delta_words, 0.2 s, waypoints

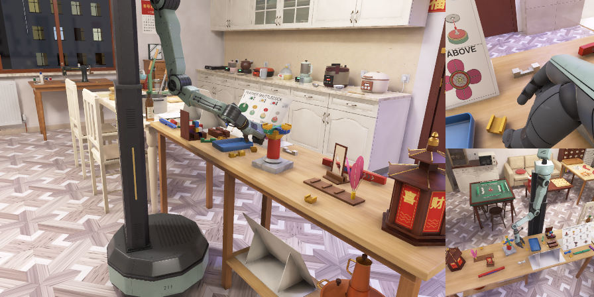R 171 474 1623, 0 77 63, 100 1 -1, 29, tips 19 23 149, 20 90 150, 8 52 89, -13 48 80. Base. Camera 556, 1 31 95, 100 -2 0

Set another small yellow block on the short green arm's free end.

R right 6 down 11 away 2 tipaway 1 cw 1 tipright 1 open 1t500500500i500500500m500500500r500500498 B501500500
